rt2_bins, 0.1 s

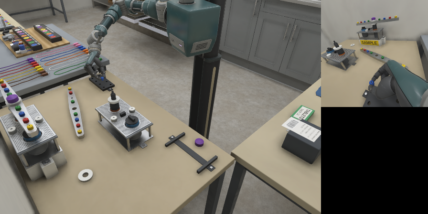R 460 -113 868, -27 66 -70, 93 37 -1, 4, tips 16 33 124, 16 59 126, 7 45 63, -10 43 56, -22 42 51. Base. Camera 666 937 1458, -36 -71 -60, -89 46 -1

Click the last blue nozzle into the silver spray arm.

0 128 128 122 128 128 128 254 128 128 128 128 128 128 128 128 128 128 128 128 128 128 128 128 128 128
